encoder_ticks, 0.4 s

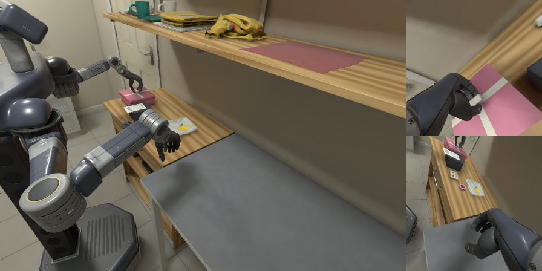R joints 71 93 -81 104 113 -65 -30, 439 -210 949, 0 0 -100, 48 87 0, 35, tips 15 21 125, 21 72 125, 4 72 125, -13 72 122, -28 74 109. L joints 99 74 -73 86 76 -68 -7, 411 572 890, 1 1 -100, -98 -20 -1, 15, tips 15 -29 124, 21 -60 125, 4 -58 125, -13 -57 122, -28 -90 109. Torso joints 481. Base. Camera 335 -876 1495, 30 77 -57, 94 -34 4
2856,3106,1131,3234,3331,1306,1709,35,15,21,125,21,72,125,4,72,125,-13,72,122,-28,74,109,3180,2888,1218,3027,2916,1277,1964,15,15,-29,124,21,-60,125,4,-58,125,-13,-57,122,-28,-90,109,481,0,0,2048

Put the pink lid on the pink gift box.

2856,3106,1131,3235,3331,1306,1709,36,15,21,125,21,72,125,4,73,125,-13,73,122,-28,74,109,3180,2887,1218,3027,2915,1278,1964,25,15,-23,125,21,-67,125,4,-66,126,-13,-62,121,-28,-96,107,481,0,0,2048
